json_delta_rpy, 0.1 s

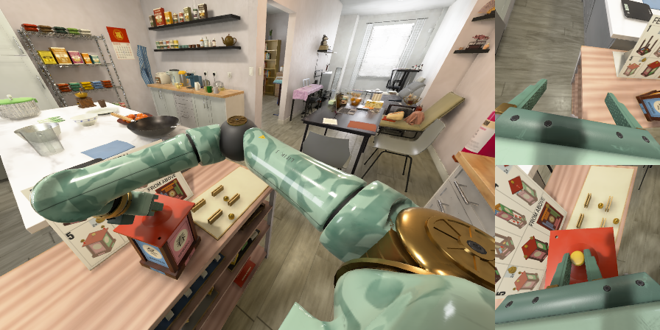R 548 -104 231, 39 -48 -78, -78 -63 -1, 25. L 466 372 293, 67 0 -74, 0 -100 1, 110. Base. Head -45 33. Camera 138 -63 572, 59 -59 -54, -71 -71 0

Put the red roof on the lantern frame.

{"right": {"position": {"x": 0.3, "y": -0.3, "z": -2.0}, "grip": 0.18}}
